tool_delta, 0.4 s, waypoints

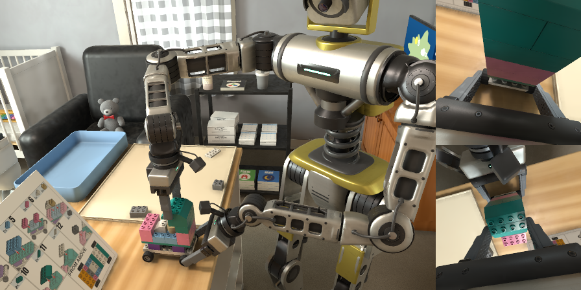R -142 532 701, 0 100 0, -19 0 -98, 62. L -106 664 694, -75 64 13, 18 0 98, 89. Base. Camera 686, -3 47 88, 100 6 0

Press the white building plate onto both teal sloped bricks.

R500500500500500500514 L499500502501501499481 B500500500
